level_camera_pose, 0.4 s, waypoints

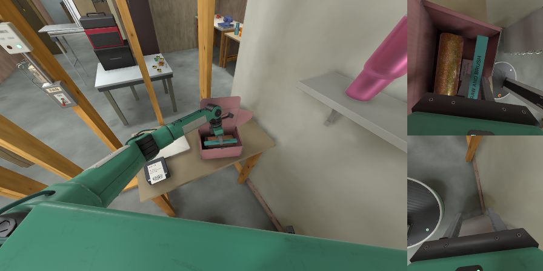R 396 797 26, 24 91 34, 87 -36 35, 62. L 103 649 505, 27 94 -20, 11 -23 -97, 23. Base. Head 7 50. Camera 1590, 0 76 64, 100 0 0
R599699256524591534587464535062 L526662376527594480511477403023 B500500500 E500500

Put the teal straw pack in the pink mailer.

R599699256524591534586464535062 L526679376527594481511477403021
